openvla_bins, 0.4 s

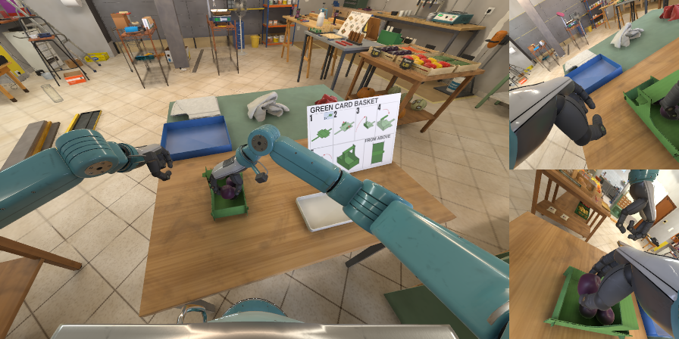R -88 69 545, -4 73 68, -100 -9 3, 40, tips 15 17 124, 21 72 125, 4 73 126. L -259 7 525, 27 60 75, 21 73 -65, 7, tips 17 -31 107, 18 -63 108, 6 -44 75. Base. Head 0 48. Camera 1389, 0 -67 -74

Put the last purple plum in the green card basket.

128 155 160 128 128 128 67 128 128 128 128 128 128 128 128 128 128 128 128 128 128 128 17 128 128 128 128 128 128 128 128 128 128 128 128 128 128
